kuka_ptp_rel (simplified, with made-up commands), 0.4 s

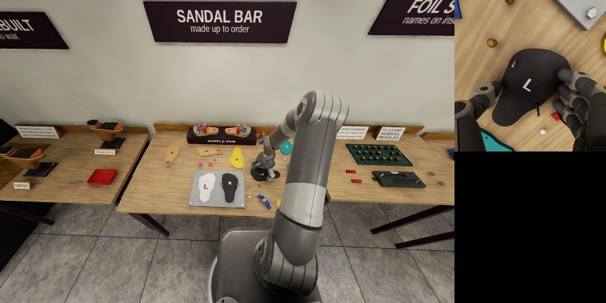R joints 19 46 11 108 -25 31 -34, 565 -86 851, 0 0 -100, 86 51 0, 94, tips 0 -59 176, 30 53 178, 0 58 178, -30 54 178. Torso joints 835. Base. Camera 18 155 1701, 65 -1 -76, -1 -100 0

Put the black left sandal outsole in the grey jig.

GRIP(88.3)
SET_thumb({thumb_x 0.0, thumb_y -3.1, thumb_z 0.2})
SET_index({index_x 0.0, index_y 0.3, index_z 0.1})
SET_middle({middle_x 0.0, middle_y 2.7, middle_z 0.3})
SET_ring({ring_x 0.0, ring_y -1.9, ring_z -0.1})
